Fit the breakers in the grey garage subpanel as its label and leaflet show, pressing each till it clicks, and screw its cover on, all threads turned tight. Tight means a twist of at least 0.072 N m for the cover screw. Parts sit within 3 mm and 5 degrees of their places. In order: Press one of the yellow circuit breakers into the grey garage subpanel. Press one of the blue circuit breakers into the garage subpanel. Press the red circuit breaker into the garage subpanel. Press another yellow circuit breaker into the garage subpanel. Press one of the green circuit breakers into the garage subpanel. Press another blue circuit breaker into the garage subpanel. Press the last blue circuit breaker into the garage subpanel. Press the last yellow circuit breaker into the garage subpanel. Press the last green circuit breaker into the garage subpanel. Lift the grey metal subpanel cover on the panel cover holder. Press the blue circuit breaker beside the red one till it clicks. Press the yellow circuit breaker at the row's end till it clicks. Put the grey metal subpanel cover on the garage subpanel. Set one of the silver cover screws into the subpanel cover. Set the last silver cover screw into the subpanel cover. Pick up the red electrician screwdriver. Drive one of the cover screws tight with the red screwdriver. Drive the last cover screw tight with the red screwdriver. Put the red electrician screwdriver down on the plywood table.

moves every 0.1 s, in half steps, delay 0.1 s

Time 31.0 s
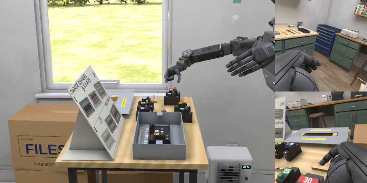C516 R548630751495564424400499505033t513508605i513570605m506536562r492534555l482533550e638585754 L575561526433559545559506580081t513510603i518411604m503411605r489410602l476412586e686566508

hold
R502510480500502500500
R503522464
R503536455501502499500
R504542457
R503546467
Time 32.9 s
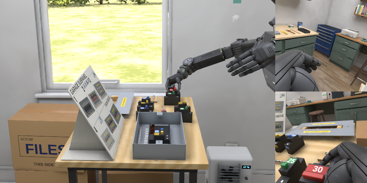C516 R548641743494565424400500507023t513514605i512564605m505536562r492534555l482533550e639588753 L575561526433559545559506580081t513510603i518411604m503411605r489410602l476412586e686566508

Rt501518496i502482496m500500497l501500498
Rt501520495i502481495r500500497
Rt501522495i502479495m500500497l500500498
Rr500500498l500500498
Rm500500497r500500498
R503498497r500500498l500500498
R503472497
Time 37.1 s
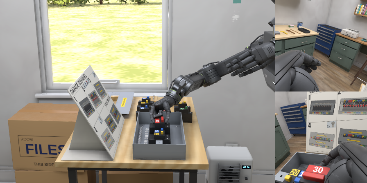C516 R522630597495564424400500507022t512516604i512562605m505537553r491535547l482535543e587609693 L575561526433559545559506580081t513510603i518411604m503411605r489410602l476412586e687565508

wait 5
R502496504
hold
hold
hold
R501508501500500503500
R501518499500502506500
R503526497
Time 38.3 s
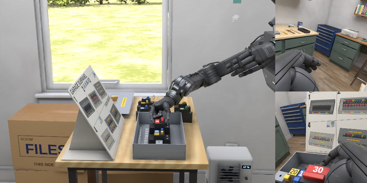C516 R522631597495564424400500507022t512516604i512562605m505537553r491535547l482535543e587610693 L575561526433559545559506580081t513510603i518411604m503411605r489410602l476412586e687565508

R501526499
R503526500
R501526501
R503528503
R503530503t501521495i504479494r500501500
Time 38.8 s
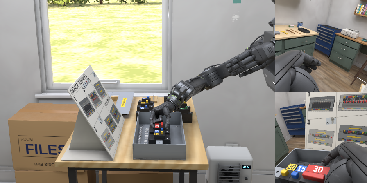C516 R522636596493564424400498507021t513516604i512562605m505537553r491535547l482535543e589613692 L575561526433559545559506580081t513510603i518411604m503411605r489410602l476412586e687565508

R503528500
hold
Rt498520495
Rt499521495
hold
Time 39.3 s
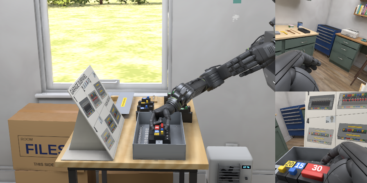C516 R522638597492564424400497508021t516516604i514562605m505537553r491536547l482535543e589614692 L575561526433559545559506580081t513510603i518411604m503411605r489410602l476412586e687565508

hold
R501506501t499511498i500489498
R503498503t499500500i500499500
R503496503t500499500i500501500
R502492504t500498500i500501500
R503472508t500498500i500502500
R507450520t500498500i500502500e488474525
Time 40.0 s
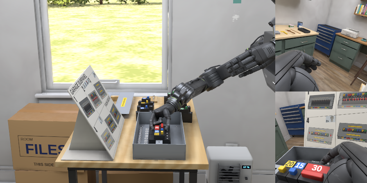C516 R522637597493565424400498508025t516513604i514565605m505537553r491536547l482535543e589613692 L574561526433559545559506580081t513510603i518411604m503411605r489410602l476412586e687565508

R514436545t499494500i500506500m500499503r500499503l500498502
R522438571t498495500i499505500m500499506l500499502
R533454603501498499500m500499507r500498506l501498505
R543474625501496499500t498499500m500500505l500500503e538476621
R551488641m500500504r500500503l500500502e553474632
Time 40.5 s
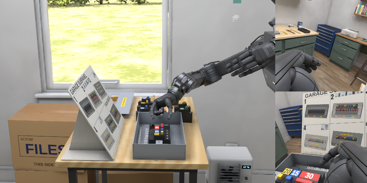C516 R525627608493565424400498508032t514508604i513570605m505536559r491534551l482533546e591609707 L575561526433559545559506580081t513510603i518411604m503411605r489410602l476412586e687566508

R554496646501494499500r500500502l500500501
R554500649t499500500r500500502l500500501
R554500649501494499500
R554500649503494497500l500500501
R554498649r500500501
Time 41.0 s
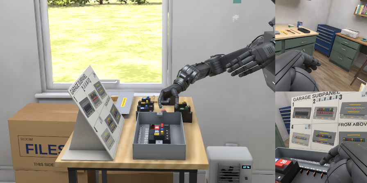C516 R535626636495566425400498505033t513508604i513571605m505536562r491534555l481533548e606602732 L575561526433559545560506580081t513510603i518411604m503411605r489410602l476412586e687566508

R554498649503496497500l501500501
R553500650501496499500e605424590
R553500650501494499500e609420580
R553500650e608420566
R551504646501496499500l500499501
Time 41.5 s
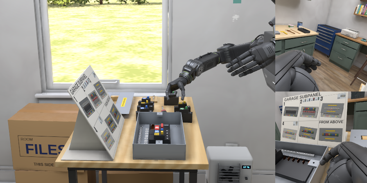C516 R544626662498567426400499502033t513508604i513571605m505536562r491534556l482533549e622592747 L575561526433559545560506580081t513510603i518411604m503411605r489410602l476412586e687566508

R549508639
R541514618
R531518593
R520516559
R510510531
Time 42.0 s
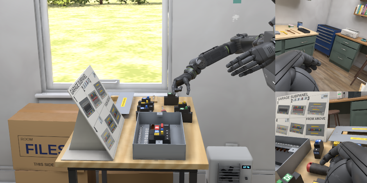C516 R553628687499567426400500501033t513508604i513571605m505536562r491534556l482532550e640581755 L575561526433559545559506580081t513510603i518411604m503411605r489410602l476412586e686565508

hold
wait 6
R501500499
hold
hold
R501500499
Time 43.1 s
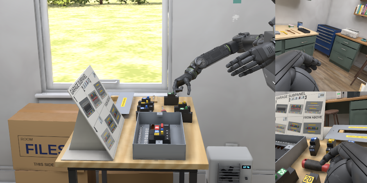C516 R554630691500567426400500501033t513508604i513571605m505536562r491534556l482532550e642580755 L575561526433559545559506580081t513510603i518411604m503411605r489410602l476412586e686565508

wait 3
R502512483
R501526469
R502538459
R501544460
R501548469
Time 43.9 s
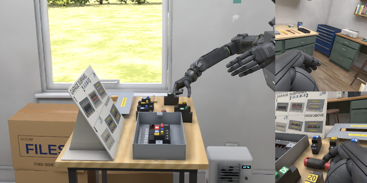C516 R554634686500567426400500501033t513508604i513571605m505536562r491534556l482532550e638583754 L575561526433559545559506580081t513510603i518411604m503411605r489410602l476412586e686565508

R502546480
R501534490
R501520496
hold
hold
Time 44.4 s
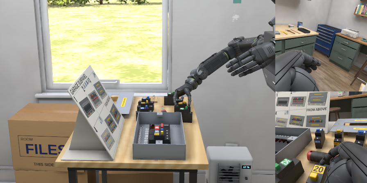C516 R554641683500567426400500501033t513508604i513571605m505536562r491534556l482532550e636586753 L575561526433559545559506580081t513510603i518411604m503411605r489410602l476412586e686565508

hold
hold
Rt500506500i500495500
Rt500511500i500489500
Rt500503500i500497500
Rt501510499i501491499m500500499r500500498l500501499
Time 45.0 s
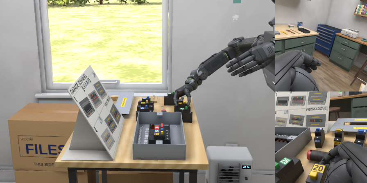C516 R554641683500567426400500501024t513514605i513565606m505536562r491534556l482532550e636586753 L575561526433559545559506580081t513510603i518411604m503411605r489410602l476412586e686565508

Rt501517496i501484496m500500497l501500498
Rt502521495i502479495r500500497
Rm500500497l501500498
Rt502521495i503479495m500500497r500500498l501500498
Rr500500498
Rm500500497r500500498l500500498
R503482500
R503454500m500500498r500500498l500500498
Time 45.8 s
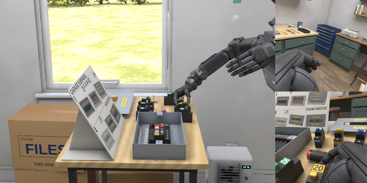C516 R554641683500567426400500501021t513516604i514563605m505536556r492534551l482533546e636586753 L575561526433559545559506580081t513510603i518411604m503411605r489410602l476412586e686565508

R500420497
R498390490m500501498r500501498l500501498
R489384468
R477400433500502500500
R463430401m500501499r500501498l500501499e425516478
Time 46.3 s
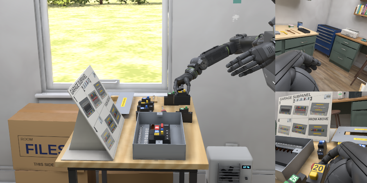C516 R553625680500567426400500501021t512516604i514563605m505537553r492534549l482534544e638582754 L575561526433559545559506580081t513510603i518411604m503411605r489410602l476412586e686565508

R453460379e398534461
R447480368499504501500e384540449
R444492363e379550434
R445496361e382550422
R446496360500504503500
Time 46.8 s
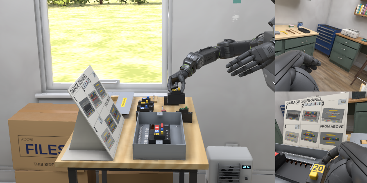C516 R542618654499567426400500502022t512516604i514563605m505538553r492535547l482535543e614589744 L574561526433559545559506580081t513510603i518411604m503411605r489410602l476412586e686566508

R446498360
R446498360
R446500360500504500500
R445498361e413528375
R450502368499504501500e426520379
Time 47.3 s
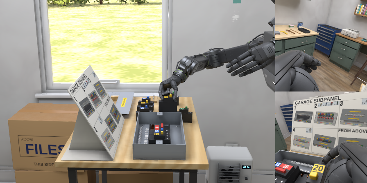C516 R530618627497567426400500504022t512516604i514563605m505538553r492535547l482535543e594597723 L575561526433559545559506580081t513510603i518411604m503411605r489410602l476412586e687565508

R456506382e439512388
R466522404
R474542428500502500500t503521495r500501500
R484558453500502500500
R490566475
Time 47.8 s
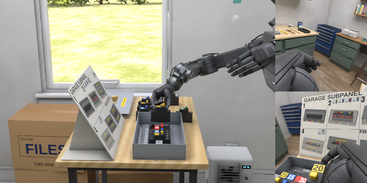C516 R523622609496567426400500505022t512516604i514563605m505538553r492536547l482535543e586600707 L575561526433559545559506580081t513510603i518411604m503411605r489410602l476412586e687566508

R497558489
R500540497
hold
hold
R503500503
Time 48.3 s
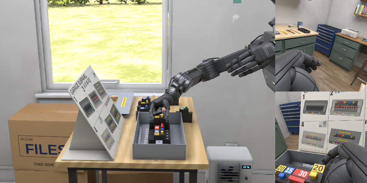C516 R522631606496567426400500506022t513516604i514563605m505538553r492536547l482535543e587605702 L575561526433559545559506580081t513510603i518411604m503411605r489410602l476412586e687566508

hold
hold
R503508500503502500500t504522495i501480495
R503520497503504500500
R504528496
R506528497501504499500
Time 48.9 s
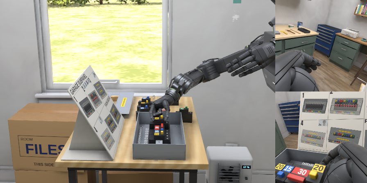C516 R522633606495568427400500507021t515516605i512563605m505538553r492536547l482535543e587606702 L575561526433559545559506580081t513510603i518411604m503411605r489410602l476412586e687566508

R503528500t501521495
R501528501e503508494
R501534501
R499540501
R499540501t499522494i501480495
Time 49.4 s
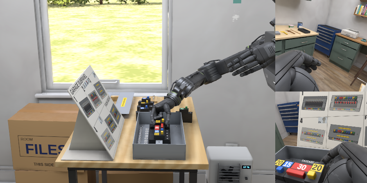C516 R523636605493567427400498508022t516515605i515562605m505538553r492536547l482535543e588608700 L576561526433558545559506580081t513510603i518411604m503411605r489410602l476412586e686565508

hold
hold
hold
hold
R494520500
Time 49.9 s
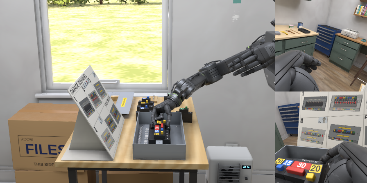C516 R523636605492567426400497508023t513513605i517560605m505538553r492536547l482535543e589609700 L576561526433558545559507580081t513510603i518411604m503411605r489410602l476412586e686566508

R494508500
R493494502
R494482503
R499472507
R502466510
